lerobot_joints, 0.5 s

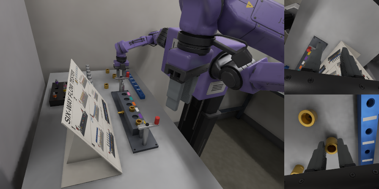R joints 117 115 49 138 -76 -105 -24, 297 -385 31, 0 1 -100, -100 9 0, 27. L joints 157 70 51 112 -12 -134 17, 400 331 330, 0 0 -100, 95 31 0, 41. Torso joints 764. Base. Camera 631 573 534, -40 -75 -53, -90 42 10
{"right_j1.pos": 116.6, "right_j2.pos": 114.7, "right_j3.pos": 48.5, "right_j4.pos": 138.3, "right_j5.pos": -76.5, "right_j6.pos": -105.0, "right_j7.pos": -23.9, "right_grip.pos": 29, "left_j1.pos": 156.6, "left_j2.pos": 70.1, "left_j3.pos": 51.4, "left_j4.pos": 112.3, "left_j5.pos": -12.3, "left_j6.pos": -134.0, "left_j7.pos": 16.7, "left_grip.pos": 43, "t1.pos": 764.3, "forward.pos": 0.0, "left.pos": 0.0, "turn_left.pos": 0.0}

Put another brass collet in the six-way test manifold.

{"right_j1.pos": 119.8, "right_j2.pos": 96.2, "right_j3.pos": 59.2, "right_j4.pos": 140.4, "right_j5.pos": -56.5, "right_j6.pos": -111.3, "right_j7.pos": -3.9, "right_grip.pos": 0, "left_j1.pos": 156.6, "left_j2.pos": 70.1, "left_j3.pos": 51.3, "left_j4.pos": 112.3, "left_j5.pos": -12.3, "left_j6.pos": -134.0, "left_j7.pos": 16.7, "left_grip.pos": 43, "t1.pos": 764.4, "forward.pos": 0.0, "left.pos": 0.0, "turn_left.pos": 0.0}
